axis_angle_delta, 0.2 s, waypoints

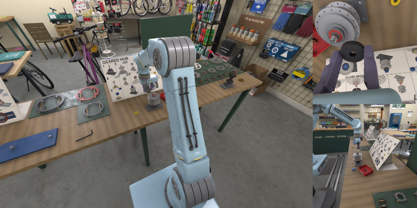R 593 -33 164, 0 1 -100, 0 100 1, 37. Camera 14 151 641, 65 -29 -71, -41 -91 0

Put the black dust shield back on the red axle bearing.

position: -1.2 -3.3 -0.7; rotation: -0.36 0.87 0.34 0.4; gripper: 0.0
